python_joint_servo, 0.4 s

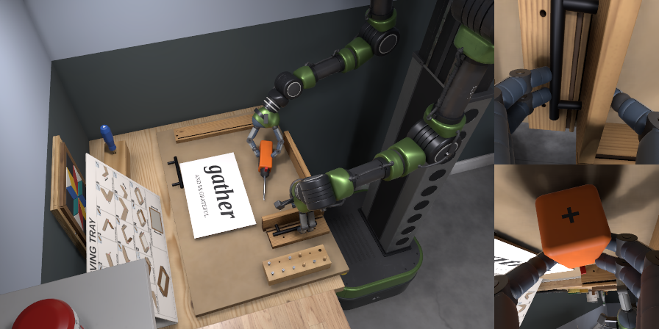R joints -9 -18 102 15 -30 -145, 444 -65 913, 22 62 -75, -94 33 0, 34, tips 0 -24 143, 12 27 147, -12 26 144. L joints 8 -6 98 39 -96 86, 424 201 900, 1 1 -100, 2 -100 -1, 45, tips 0 30 145, 12 -32 145, -12 -32 146. Torso joints 784. Base. Camera 735 798 1951, -16 -62 -77, -96 28 -3
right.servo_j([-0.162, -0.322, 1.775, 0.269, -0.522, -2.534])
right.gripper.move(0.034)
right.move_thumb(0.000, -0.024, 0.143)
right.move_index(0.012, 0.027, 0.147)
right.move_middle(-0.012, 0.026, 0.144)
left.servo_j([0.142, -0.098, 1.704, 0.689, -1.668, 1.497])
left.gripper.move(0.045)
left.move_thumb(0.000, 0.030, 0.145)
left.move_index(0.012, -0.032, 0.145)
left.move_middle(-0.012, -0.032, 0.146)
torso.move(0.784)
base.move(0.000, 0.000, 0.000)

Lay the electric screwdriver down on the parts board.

right.servo_j([-0.173, -0.320, 1.771, 0.228, -0.523, -2.505])
right.gripper.move(0.042)
right.move_thumb(0.000, -0.030, 0.144)
right.move_index(0.012, 0.032, 0.147)
right.move_middle(-0.012, 0.030, 0.145)
left.servo_j([0.145, -0.098, 1.687, 0.695, -1.662, 1.486])
left.gripper.move(0.030)
left.move_thumb(0.000, 0.004, 0.136)
left.move_index(0.012, -0.006, 0.138)
left.move_middle(-0.012, -0.007, 0.140)
base.move(0.000, 0.000, -0.001)
